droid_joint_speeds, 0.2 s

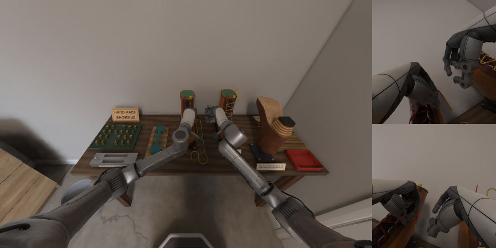R joints 20 25 -29 104 -14 -24 62, 718 -118 169, 67 47 -57, 65 1 76, 5, tips 17 36 122, 19 66 123, 7 47 78, -11 43 70. L joints 38 17 -54 86 -52 -44 94, 734 -58 158, 79 -28 -55, -55 8 -83, 0, tips 18 -43 123, 19 -59 125, 7 -48 68, -11 -46 60. Torso joints 674. Base. Head 0 42. Camera 139 -1 619, 74 0 -67, 0 -100 0

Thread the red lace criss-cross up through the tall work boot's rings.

[-0.01, 0.03, 0.00, 0.03, 0.01, -0.01, 0.00, 0.95, 0.000, 0.000, 0.000, 0.000, 0.000, 0.000, 0.000, 0.000, 0.000, 0.000, 0.000, 0.000, -0.01, 0.01, 0.00, 0.03, 0.01, -0.01, -0.02, 1.00, 0.000, 0.000, 0.000, 0.000, 0.000, 0.000, 0.000, 0.000, 0.000, 0.000, 0.000, 0.000, 0.000, 0.000, 0.000, 0.00, 0.00, 0.00]
